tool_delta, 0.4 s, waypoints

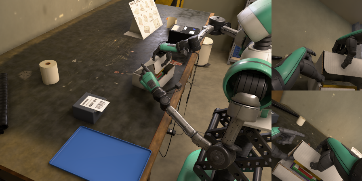R 153 594 1106, -37 92 15, -84 -40 37, 29, tips 15 12 125, 16 69 125, 6 44 72, -10 40 63, -21 39 57. L 102 627 1040, -8 19 98, 67 73 -9, 56, tips 14 0 125, 15 -98 126, 6 -44 74, -10 -40 66, -22 -39 60. Base. Camera 748, 3 59 81, 100 -5 0

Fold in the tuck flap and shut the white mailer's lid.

R499502503500500500485t500506500i499500500m500499499r500501500l500500500 L494505501500499501515t496516495m500500500r500500500l501500500 B500500500
